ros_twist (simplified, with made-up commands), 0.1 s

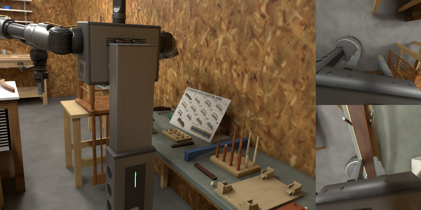R 511 -315 165, 7 0 -100, 2 -100 0, 31. L 452 310 290, 0 0 -100, 95 -32 0, 48. Base. Camera -1185 491 667, 83 -49 -27, -49 -87 5

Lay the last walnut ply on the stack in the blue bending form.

right_twist: {linear: {x: 0.004, y: 0.004, z: -0.012}, angular: {x: 0.00, y: 0.00, z: -0.04}}
right_gripper: {position: 0.000}
left_twist: {linear: {x: 0.000, y: 0.000, z: 0.000}, angular: {x: 0.00, y: 0.00, z: 0.00}}
left_gripper: {position: 0.048}
cmd_vel: {linear: {x: 0.000, y: 0.000}, angular: {z: 0.00}}
